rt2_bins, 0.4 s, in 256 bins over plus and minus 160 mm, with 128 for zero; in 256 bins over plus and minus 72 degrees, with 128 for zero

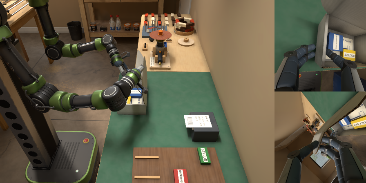R 613 -123 244, 16 89 -43, -57 -28 -77, 0, tips 0 -12 144, 12 11 145, -12 -1 142. L 537 94 70, 50 -26 -82, 1 -95 31, 25, tips 0 22 145, 12 -21 147, -12 -21 147. Base. Camera 673 -935 813, -6 77 -64, 100 6 -3

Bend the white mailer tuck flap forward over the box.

0 122 128 110 129 76 128 255 128 128 128 128 129 129 128 128 129 128 128 128 128 128 128 209 128 128 128 128 128 128 128 128 128 128 128 128
